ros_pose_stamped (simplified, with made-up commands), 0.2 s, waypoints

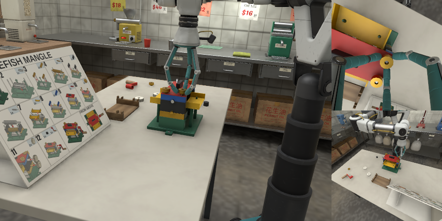R 446 -108 153, 0 0 -100, 65 76 0, 26, tips 0 -19 200, 17 10 199, -17 10 200. Base. Camera 823 756 413, -33 -88 -34, -94 33 6
pose: {position: {x: 0.4457, y: -0.1081, z: 0.1531}, orientation: {x: -0.346, y: -0.938, z: 0.000, w: 0.001}}
gripper: {position: 0.0264}
thumb: {thumb_x: 0.0000, thumb_y: -0.0186, thumb_z: 0.1999}
index: {index_x: 0.0173, index_y: 0.0101, index_z: 0.1994}
middle: {middle_x: -0.0174, middle_y: 0.0103, middle_z: 0.1995}
base: {forward: 0.0000, left: 0.0000, turn_left: 0.000}

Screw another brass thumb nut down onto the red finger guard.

pose: {position: {x: 0.4463, y: -0.1083, z: 0.1531}, orientation: {x: -0.415, y: -0.910, z: -0.001, w: 0.001}}
gripper: {position: 0.0223}
thumb: {thumb_x: 0.0000, thumb_y: -0.0157, thumb_z: 0.1997}
index: {index_x: 0.0163, index_y: 0.0091, index_z: 0.1995}
middle: {middle_x: -0.0164, middle_y: 0.0093, middle_z: 0.1995}
base: {forward: -0.0001, left: 0.0000, turn_left: 0.000}
